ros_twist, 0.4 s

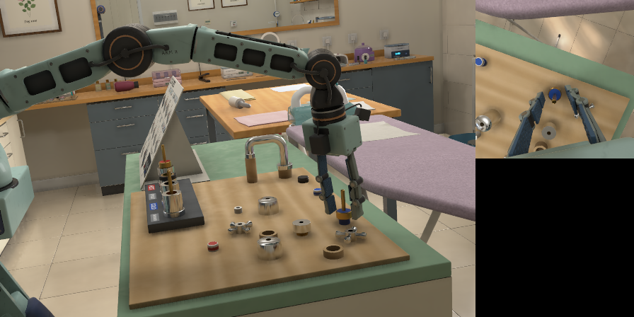R 737 -142 50, 12 7 -99, 56 -83 0, 52. Base. Camera 365 -1171 436, 16 96 -24, 98 -19 -10

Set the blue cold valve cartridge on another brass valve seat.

twist: {linear: {x: 0.000, y: 0.001, z: -0.007}, angular: {x: 0.00, y: 0.00, z: 0.00}}
gripper: {position: 0.052}
cmd_vel: {linear: {x: 0.000, y: 0.000}, angular: {z: 0.000}}
